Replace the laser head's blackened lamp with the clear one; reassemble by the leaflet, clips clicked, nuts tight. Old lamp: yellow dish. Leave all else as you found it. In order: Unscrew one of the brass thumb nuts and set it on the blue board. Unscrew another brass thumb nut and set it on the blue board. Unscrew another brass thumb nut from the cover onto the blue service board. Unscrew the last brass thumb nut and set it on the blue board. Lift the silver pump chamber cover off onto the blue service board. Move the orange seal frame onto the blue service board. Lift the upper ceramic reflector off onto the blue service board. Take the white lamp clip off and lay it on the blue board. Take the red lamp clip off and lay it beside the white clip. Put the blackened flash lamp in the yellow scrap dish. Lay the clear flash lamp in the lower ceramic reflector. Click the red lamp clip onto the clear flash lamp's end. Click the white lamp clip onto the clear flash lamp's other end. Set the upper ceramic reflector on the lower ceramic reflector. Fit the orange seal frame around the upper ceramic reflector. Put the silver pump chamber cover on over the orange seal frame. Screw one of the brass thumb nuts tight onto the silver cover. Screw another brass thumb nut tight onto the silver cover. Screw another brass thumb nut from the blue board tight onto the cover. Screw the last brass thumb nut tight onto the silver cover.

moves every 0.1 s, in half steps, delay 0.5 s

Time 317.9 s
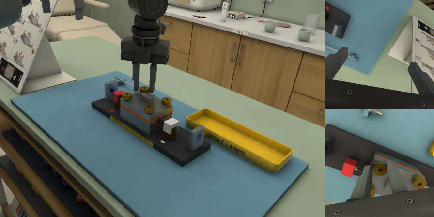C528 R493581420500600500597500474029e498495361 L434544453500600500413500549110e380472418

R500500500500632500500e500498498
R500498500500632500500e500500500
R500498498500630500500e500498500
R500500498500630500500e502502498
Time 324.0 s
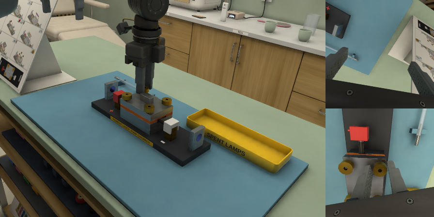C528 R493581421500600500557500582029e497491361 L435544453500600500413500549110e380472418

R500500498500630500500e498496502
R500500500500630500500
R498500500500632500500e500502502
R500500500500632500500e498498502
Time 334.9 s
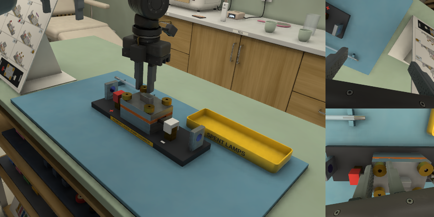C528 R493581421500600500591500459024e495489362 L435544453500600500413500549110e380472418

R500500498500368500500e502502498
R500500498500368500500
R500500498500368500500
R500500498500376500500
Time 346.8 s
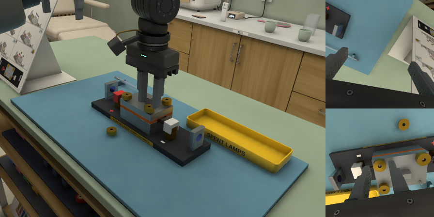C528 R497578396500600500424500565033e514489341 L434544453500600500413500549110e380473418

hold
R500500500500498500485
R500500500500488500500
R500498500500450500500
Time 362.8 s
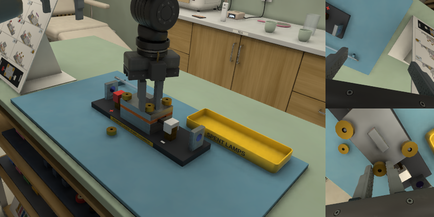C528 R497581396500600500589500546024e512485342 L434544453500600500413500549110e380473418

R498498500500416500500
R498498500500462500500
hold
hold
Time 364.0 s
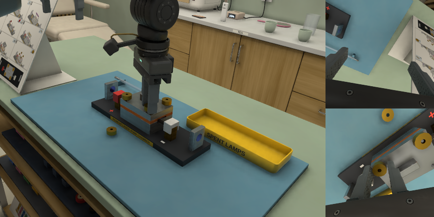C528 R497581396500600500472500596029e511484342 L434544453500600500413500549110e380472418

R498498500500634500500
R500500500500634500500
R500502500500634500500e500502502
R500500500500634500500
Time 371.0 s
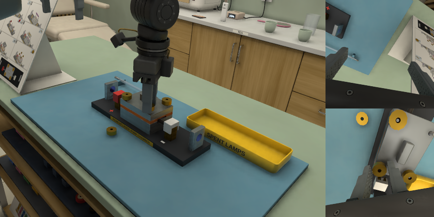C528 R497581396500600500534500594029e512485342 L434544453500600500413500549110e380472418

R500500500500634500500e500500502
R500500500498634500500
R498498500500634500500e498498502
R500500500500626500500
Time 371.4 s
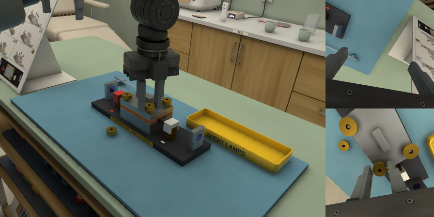C528 R497581396500600500597500522029e514490341 L434544453500600500413500549110e380473418

R500498500500584500500e498494500
R500500498500538500500
hold
hold
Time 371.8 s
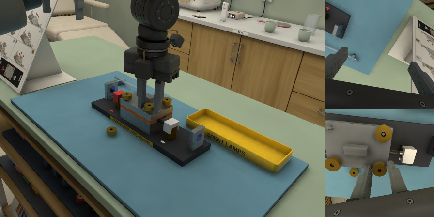C528 R497581396500600500578500438029e515491341 L434544453500600500413500549110e380472418

hold
R500500500500496500488
R500500500500488500500
R500500500500454500500
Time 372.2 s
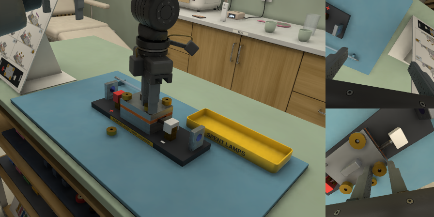C528 R497581396500600500540500408029e514490341 L435544453500600500413500549110e380472418

R500498500498416500500
R500498500500390500500
R500498500500382500500
R500498500500380500490e490474500
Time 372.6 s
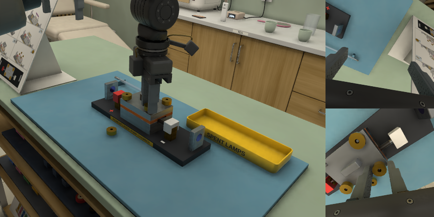C528 R497581396500600500541500409028e514490341 L434544453500600500413500549110e380472418

R500496500500380500500
R500496500500378500500e494484499
R500496500500380500500
R500496500500380500500
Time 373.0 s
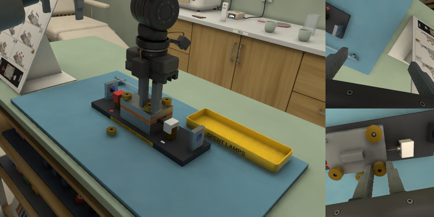C528 R497581396500600500588500453024e513488342 L434544453500600500413500549110e380472418

R500496500500380500500e502502498
R500494500500380500500
R500494500500380500500e503500496
R498494500500380500500e503500496
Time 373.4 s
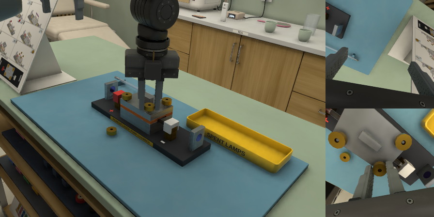C528 R497581396500600500598500521024e512485342 L434544453500600500413500549110e380473418

R498498500500386500500
R500500500500424500500
R500500500500466500500
hold
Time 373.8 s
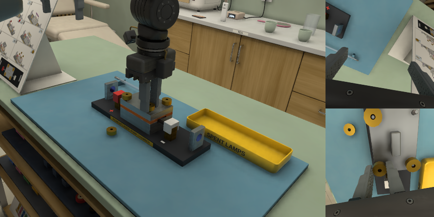C528 R497580396500600500553500585024e512485342 L435544453500600500413500549110e380472418

hold
R500492498
R500482500500508500500
R500470500500544500500
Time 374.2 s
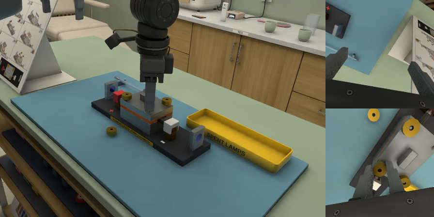C528 R497580396500600500492500600024e512484342 L435544453500600500413500549110e380472418

R498466498500582500500
R495478483500608500500
R490498464500614500500
R490518452500616500500
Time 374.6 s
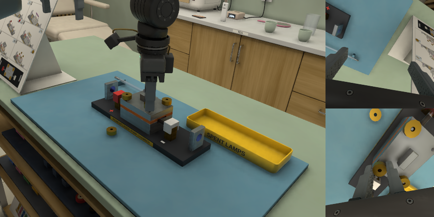C528 R497579396500600500491500600024e512484342 L434544453500600500413500549110e380472418

R488530449500614500500e527526470
R487538453500614502500e524530476
R489544458500614502500e522534479
R490550464500616500500
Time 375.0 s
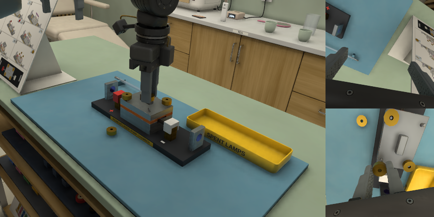C528 R496574394500600500544500590024e513483339 L434544453500600500413500549110e380472418

R493554470500614500500
R495550479500616500500
R498542489500610500500
R499532496500588500500
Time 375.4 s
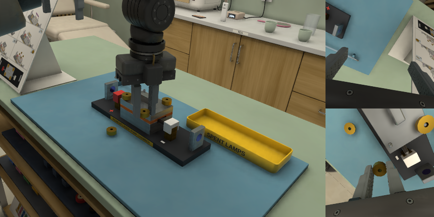C528 R494581384500600500597500524024e519490333 L434544453500600500413500549110e380472418

R498524500500562500500e501516504
R498514500500534500500
hold
R500502500
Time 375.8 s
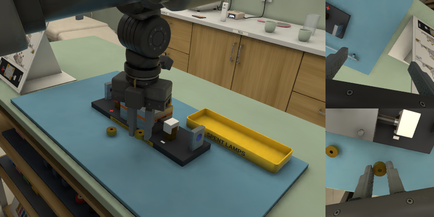C528 R493590380500600500591500459024e522497331 L435544453500600500413500549110e380473418

hold
hold
hold
R498508498
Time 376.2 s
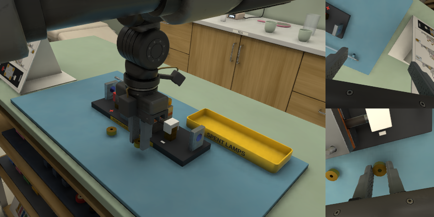C528 R493594379500600500569500428024e522501332 L434544453500600500413500549110e380472418

R498516498
R498522498
R500518502
R500512502
R500508500
hold
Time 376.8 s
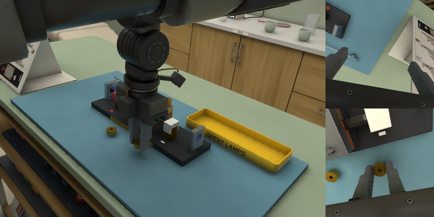C528 R493595379500600500569500428024e522502332 L434544453500600500413500549110e380472418

hold
hold
R500500500500502500510
R500500500500502500508
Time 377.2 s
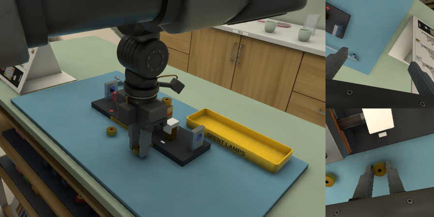C528 R493599380500600500569500428024e522504333 L435544453500600500413500549110e380472418

R500500500500500500500
hold
R500494500
R500486500
R498472500500524500500
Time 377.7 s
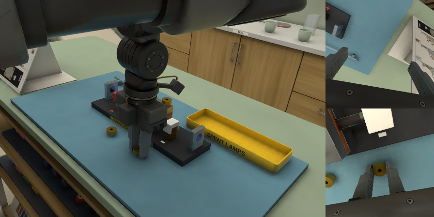C528 R493599379500600500569500428028e522505333 L434544453500600500413500549110e380472418

R498462500500564500500e497470495
R500452502500600500500e492454497
R503448505500614500500e493454495
R506446511500616500500e490454498
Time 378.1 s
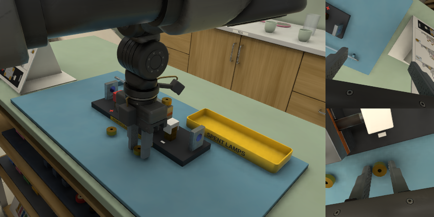C528 R493599379500600500569500428032e522504333 L435544453500600500413500549110e380472418

R511444522500616500500e488456502
R515446531498616500500e484462510
R518452537498616500500e479462517
R523460544500616500500e481470519
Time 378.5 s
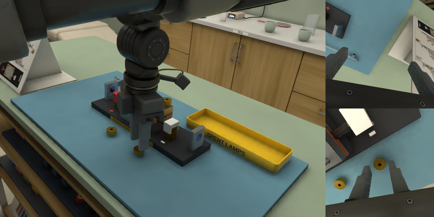C528 R493592379500600500539500408032e522499332 L435544453500600500413500549110e380473418

R527466549500616500500e482482523
R528474551500616500500e477484531
R528478553500616500500e474486534
R530484555500616500500e476496537
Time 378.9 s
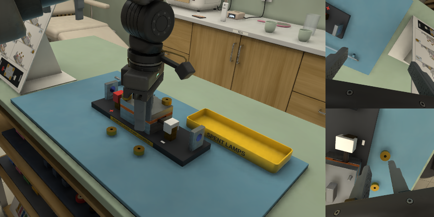C528 R495582383500600500463500407032e520491332 L434544453500600500413500549110e380473418

R530490555500616500500e476502539
R526500553500616500500e477512541
R522510542500614498500e484522534
R516518527500600498500e494528523
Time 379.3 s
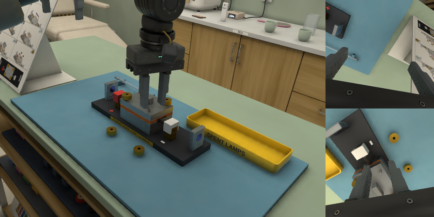C528 R500575392500600500409499459032e516486336 L434544453500600500413500549110e380473418

R508520513500578498500e500524510
R503514505502546500500
R500510500502520500500
hold
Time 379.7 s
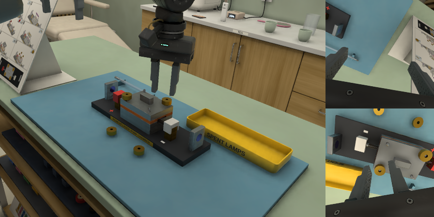C528 R505573403499600500407499536032e511486344 L434544453500600500413500549110e380472418

hold
R498500500500500500500
hold
hold
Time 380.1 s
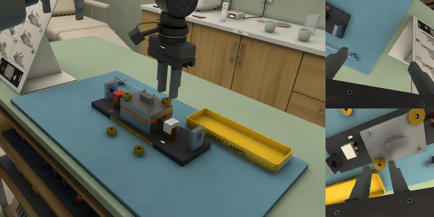C528 R507576407499600500440500580032e510491347 L435544453500600500413500549110e380473418

R500510498500498500500
R500518500
R500522500
R500520500
R500514500
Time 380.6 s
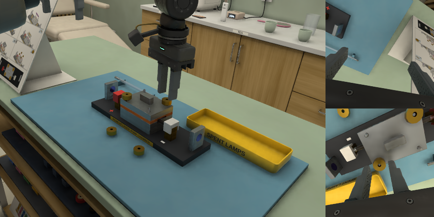C528 R507577407500600500441499581032e510491347 L434544453500600500413500549110e380473418

R500508500
hold
hold
hold
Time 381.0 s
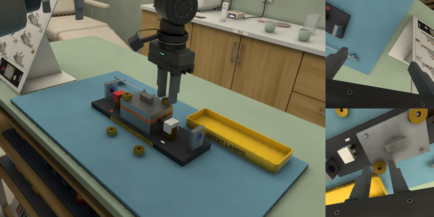C528 R507580407500600500440499580032e511493348 L435544453500600500413500549110e380473418

R500500498500496500485
R500500498500488500500
R500500500500448500500
R498500500500406500500e491482505
R498500500500376498500
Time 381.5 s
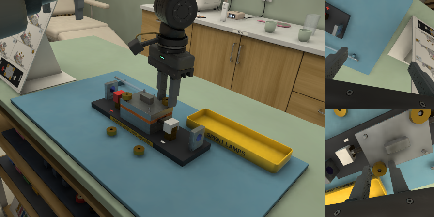C528 R507581407500600500440499580032e511494348 L434544453500600500413500549110e380473418

R498500500500368498500
R500500500500366500500
R500500500498366500490e491488505
R500500500500366500500e495496503
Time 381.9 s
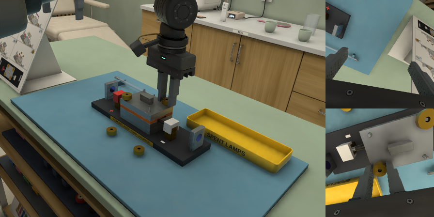C528 R507582407499600500418499558024e510493348 L434544453500600500413500549110e380473418

R500500500500366500500e500502500
R500500500500366500500
R500500500500368500500e500500500
R500500500500366500500
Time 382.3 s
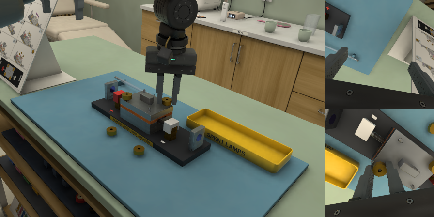C528 R507582407500600500401500484024e509490348 L434544453500600500413500549110e380473418

R500500500500366500500e502502498
R500500500500366500500e505506497
R500500500500366500500
R500500500500366500500e503502496
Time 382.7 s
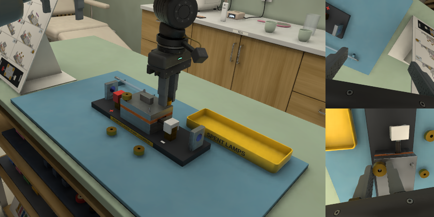C528 R507581407500600500450500413024e508489349 L434544453500600500413500549110e380473418

R500500500502366500500
R500500500500366500500e503502496
R500500500500366500500e502502498
R500500500500366500500
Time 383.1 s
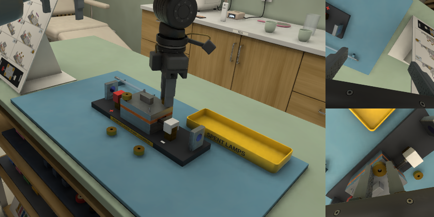C528 R507581407500600499547500412024e508489349 L435544453500600500413500549110e380472418

R500500500500364500500e500498498
R500500500500366500500e502504498
R500500500500368500500e503502496
R500500500500366500500e502502498
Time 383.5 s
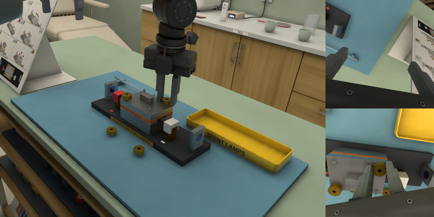C528 R507581407500600500595500470024e508489349 L434544453500600500413500549110e380473418

R500500500500366500500
R498500500500366500500
R498500500500374500500
R498500500500414500500
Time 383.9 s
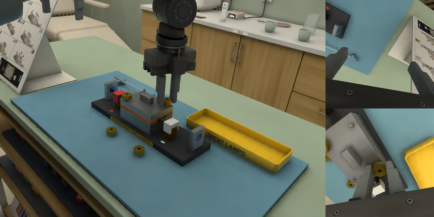C528 R507581407500600500583500556024e509489349 L434544453500600500413500549110e380473418

hold
hold
hold
R500500500500502500510
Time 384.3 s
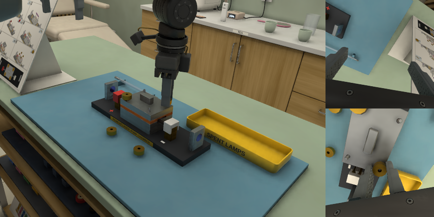C528 R507581407500600500499500600024e507487349 L434544453500600500413500549110e380472418

R500500500500512500505
R500500500500550500500
R500500500500594500500
R500500500500622500500
R500500498500630500500
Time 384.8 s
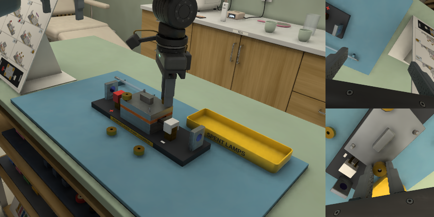C528 R507581407500600500482500598024e507486349 L435544453500600500413500549110e380472418

R500498500500632500500
R500500500500634500500
R500500500500632500500e504514501
R498500498500632500500
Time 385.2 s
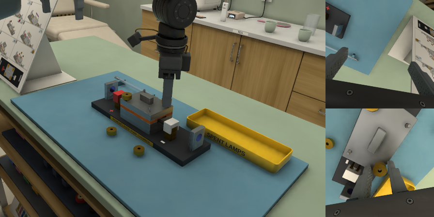C528 R507581407500600500522500597029e508489349 L434544453500600500413500549110e380472418

R500498500500632500500e500498498
R500500500500634500500e500500500
R500500500500632500500e498494502
R498500500500632500500e500500500
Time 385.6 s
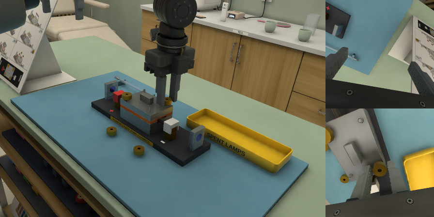C528 R507581407500600500590500544029e510494348 L434544453500600500413500549110e380473418

R500500500500632500500e500500500
R500500500500634500500e500498498
R500498500500634500500e500500500
R498498500500634500500e498496502
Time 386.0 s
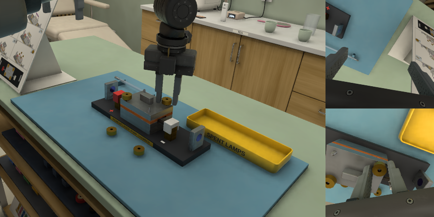C528 R507581406500600500595500469029e511494348 L435544453500600500413500549110e380472418

R498500500500632500500
R500500500500632500500e497498504
R500500498500632500500
R500498500500634500500e498494502
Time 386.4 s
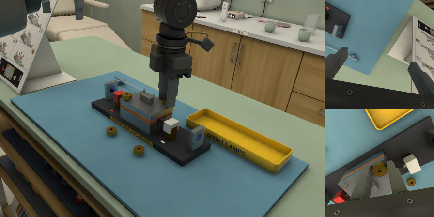C528 R507581407500600500536500407029e511494348 L434544453500600500413500549110e380473418

R500500500500634500500e497498504
R500500500500632500500e498496502
R498500500500632500500e500502500
R500500500500632500500e500502500
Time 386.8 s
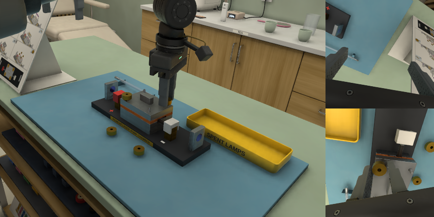C528 R507581407500600500450500413029e511494348 L434544453500600500413500549110e380473418

R500500500500634502500
R500500500500624500500
R500500498500584500500
R500500498500536500500
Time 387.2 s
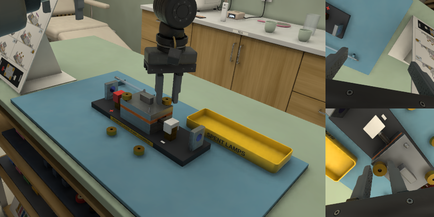C528 R507581407500600500400500495029e511494348 L434544453500600500413500549110e380473418

hold
R498500500500500500500
hold
hold
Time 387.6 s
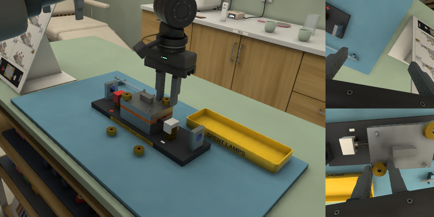C528 R507581407500600500430500572029e511497348 L434544453500600500413500549110e380473418

R500500500500498500488e498492502
R500500500500488500500
R500498500500450500500
R498498500500406500500
R500498500500378500500e492476501
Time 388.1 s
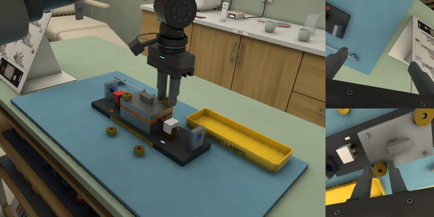C528 R507581406500600500436500577029e512497348 L434544453500600500413500549110e380473418

R500500500500370500500
R500500500500368500500
R500500500500368500500e487474504
R500500500500368500500e491482503
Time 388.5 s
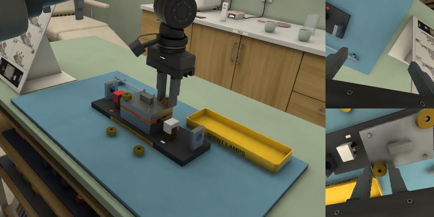C528 R507581407500600500422500562029e511495348 L434544453500600500413500549110e380472418

R500500500500368500490e495494503
R498500500500368500500
R498500500500366500500e500502500
R498500500500366500500
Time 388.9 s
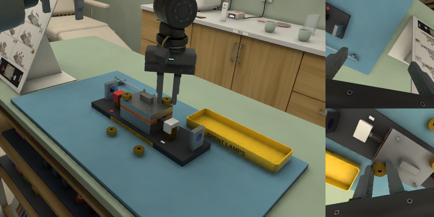C528 R507581406500600500400500492024e510491348 L434544453500600500413500549110e380472418

R498500500500368500500e502504498
R498500500500366500500e502502498
R498500500500368500500e502502498
R498500500500366500500e502502498
